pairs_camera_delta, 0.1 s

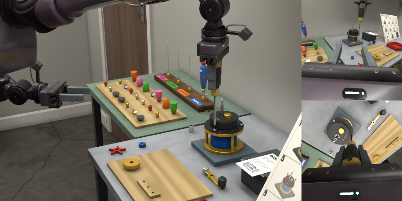R 174 -48 1375, 4 93 36, -42 34 -84, 33. L -207 -19 1542, 98 3 -20, -20 37 -91, 49. Base. Camera 693, -4 -93 -36

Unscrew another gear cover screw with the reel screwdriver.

R: position x=+0 y=+4 z=+0 rotation rx=-0.7 ry=-27.3 rz=-9.9 grip=-33 | L: position x=+0 y=+0 z=+0 rotation rx=-0.1 ry=+0.0 rz=+0.0 | base forward=+0 left=+0 turn_left=+0.0
